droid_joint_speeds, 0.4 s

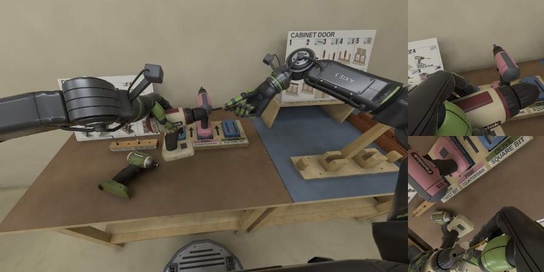R joints 101 53 -92 89 -40 74 -72, 481 -124 282, -20 98 -8, 10 -6 -99, 0, tips 16 39 125, 16 54 126, 6 44 66, -10 42 59, -22 41 54. L joints 102 47 -82 130 -119 75 -72, 448 58 268, 16 -49 -86, -98 -17 -9, 45, tips 15 -14 125, 21 -75 125, 3 -73 125, -13 -69 122, -28 -71 109. Torso joints 370. Base. Camera 105 -8 540, 70 -6 -71, -9 -100 0

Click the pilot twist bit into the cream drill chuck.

[0.04, -0.04, -0.03, 0.12, -0.10, -0.10, 0.16, 1.00, 0.000, 0.000, 0.000, 0.000, 0.000, 0.000, 0.000, 0.000, 0.000, 0.000, 0.000, 0.000, 0.000, 0.000, 0.000, 0.00, 0.00, 0.00, 0.00, 0.00, 0.00, 0.00, 0.68, 0.000, 0.000, 0.000, 0.000, 0.000, 0.000, 0.000, 0.000, 0.000, 0.000, 0.000, 0.000, 0.000, 0.000, 0.000, 0.000, 0.000, 0.000, 0.000]
